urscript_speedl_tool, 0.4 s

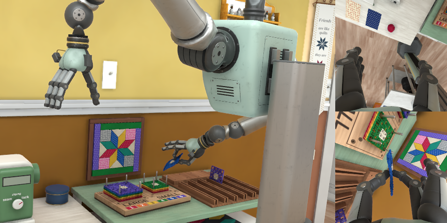R 78 471 1800, -68 63 37, -68 -73 -2, 1, tips 0 -11 144, 23 79 145, 0 7 146, -23 80 145. L -246 151 1130, 0 100 0, 63 0 78, 126, tips 0 76 145, 23 -74 147, 0 -74 147, -23 -74 147. Base. Camera 635, 1 14 99, 100 -8 0

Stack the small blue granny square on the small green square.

speedl(in_tool([0.081, 0.035, 0.050, -0.41, -0.39, 0.42]), a=5) # right
rq_move(255) # right
set_thumb([0.000, 0.000, 0.000]) # right
set_index([0.000, 0.000, 0.000]) # right
set_middle([0.000, 0.000, 0.000]) # right
set_ring([0.000, 0.000, 0.000]) # right
speedl(in_tool([0.000, -0.001, 0.000, 0.00, 0.00, 0.00]), a=5) # left
rq_move(0) # left
set_thumb([0.000, 0.000, 0.000]) # left
set_index([0.000, 0.000, 0.000]) # left
set_middle([0.000, 0.000, 0.000]) # left
set_ring([0.000, 0.000, 0.000]) # left
set_base([0.000, 0.000, 0.000])
